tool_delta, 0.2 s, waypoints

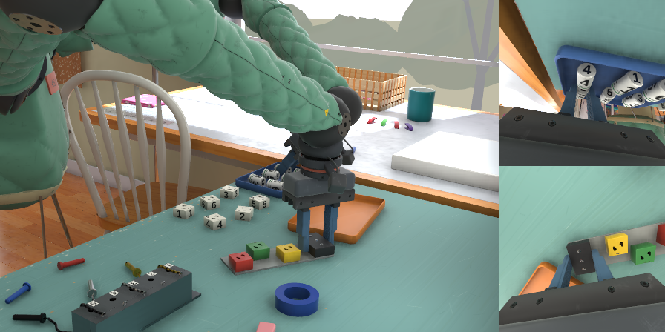R 122 434 951, 1 100 0, -91 1 -42, 37. L 94 430 1342, -49 77 41, -65 0 -76, 19. Camera 1193, 1 30 95, 100 -2 0

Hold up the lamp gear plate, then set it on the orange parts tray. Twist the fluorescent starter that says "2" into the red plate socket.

R500500486500500500463 L488501484500500500481
